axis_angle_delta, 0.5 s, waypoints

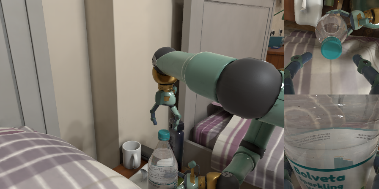R 416 -113 157, 96 -26 -9, -26 -97 1, 78, tips 0 -45 97, 0 44 97. L 421 -116 338, 0 0 -100, -81 59 0, 48, tips 0 30 96, 0 -28 97. Camera 504 416 605, -4 -95 -32, -100 4 0

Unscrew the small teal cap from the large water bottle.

right position: 0.0 0.0 0.0; rotation: 0.96 0.28 0.00 0.4; gripper: 6.3; thumb: 0.0 4.6 -0.5; index: 0.0 -6.6 -2.7
left position: -0.2 0.0 -0.6; rotation: 0.00 0.01 -1.00 10.9; gripper: 5.5; thumb: 0.0 0.2 0.0; index: 0.0 -0.4 0.0
